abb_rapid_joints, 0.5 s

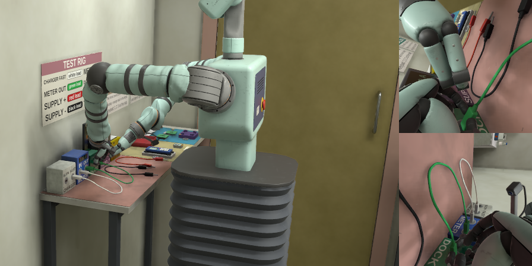R joints 64 60 -95 118 1 -34 36, 449 -109 67, 72 -1 -69, 1 100 0, 7, tips 15 25 91, 15 53 91, 5 36 62. L joints 95 16 -121 77 32 -3 50, 490 -87 38, 34 -4 -94, 0 100 -4, 3, tips 17 -27 91, 17 -48 92, 6 -38 52. Torso joints 335. Base. Camera -278 1605 651, 22 -94 -25, -97 -24 6
T_ROB_R: MoveAbsJ [64.2,59.5,-95.3,118.1,1.4,-34.3,36.3], vmax, fine, tool0;
T_ROB_R: g_MoveTo 7.0;
T_ROB_R: Set_thumb [14.7,25.2,90.6];
T_ROB_R: Set_index [15.0,53.3,91.5];
T_ROB_R: Set_middle [5.3,36.4,62.4];
T_ROB_L: MoveAbsJ [95.4,16.4,-121.3,76.5,32.4,-2.6,50.0], vmax, fine, tool0;
T_ROB_L: g_MoveTo 3.4;
T_ROB_L: Set_thumb [17.0,-27.2,90.6];
T_ROB_L: Set_index [16.8,-48.1,91.9];
T_ROB_L: Set_middle [5.6,-38.3,52.3];
Set_torso [335.3];
Set_base [0.0,0.0,0.0];

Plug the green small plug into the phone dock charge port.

T_ROB_R: MoveAbsJ [78.3,74.3,-108.0,120.5,11.2,-13.4,29.0], vmax, fine, tool0;
T_ROB_R: g_MoveTo 7.6;
T_ROB_R: Set_thumb [14.3,25.3,90.8];
T_ROB_R: Set_index [14.9,53.4,91.5];
T_ROB_R: Set_middle [5.0,36.4,63.1];
T_ROB_L: MoveAbsJ [95.6,15.9,-121.8,75.5,32.4,-1.7,50.0], vmax, fine, tool0;
T_ROB_L: g_MoveTo 0.0;
T_ROB_L: Set_thumb [18.0,-40.7,83.6];
T_ROB_L: Set_index [17.6,-36.0,84.6];
T_ROB_L: Set_middle [5.6,-37.9,52.7];
Set_base [-0.2,0.0,0.0];
